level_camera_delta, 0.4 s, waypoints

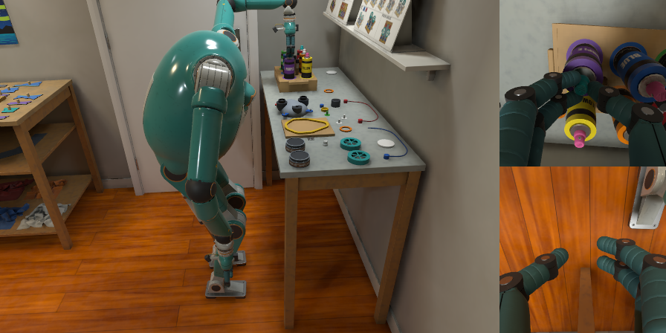R -136 1121 1007, -1 100 -1, -4 1 100, 30, tips 0 -24 145, 12 23 147, -12 23 147. L 180 432 1816, 1 100 -4, -3 4 100, 4, tips 0 13 145, 12 -10 146, -12 -7 147. Base. Camera 1435, -2 51 86, 100 4 0

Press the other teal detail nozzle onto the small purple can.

R500500500500500500499t500500500i500500500m500500500 L500505500500500500496t500492497i500508497m500505498 B500500500
